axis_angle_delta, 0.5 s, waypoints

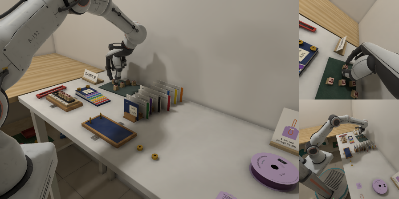R 745 -289 36, 3 3 -100, 87 49 4, 11, tips 29 42 177, 30 91 178, 8 57 91, -14 53 84, -30 53 77. Base. Camera -332 -272 444, 88 -17 -44, -17 -98 4

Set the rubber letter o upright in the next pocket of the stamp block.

position: 0.0 0.0 0.0; rotation: -0.45 0.45 -0.77 0.8; gripper: 0.0; thumb: 0.0 0.8 0.0; index: 0.1 -0.8 0.0; middle: 0.0 0.0 0.0; ring: 0.0 0.0 -0.1; little: 0.1 0.0 0.0
base: 0.0 0.0 0.0
